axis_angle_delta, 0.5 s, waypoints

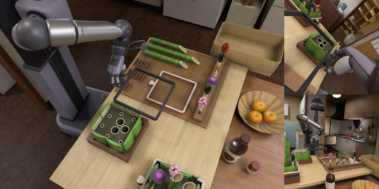R 439 -166 174, 6 -1 -100, -12 -99 0, 21, tips 13 22 104, 20 55 105, 4 55 105, -8 36 46. Base. Camera 720 -624 851, -22 52 -83, 94 33 -4

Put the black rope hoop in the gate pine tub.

position: -7.4 -13.4 -2.2; rotation: -0.98 0.17 -0.13 0.2; gripper: 0.6; thumb: 0.2 2.2 -0.8; index: -0.2 -1.1 -0.4; middle: 0.0 -1.2 -0.5; ring: 0.0 0.0 0.0
base: 0.0 0.0 0.0
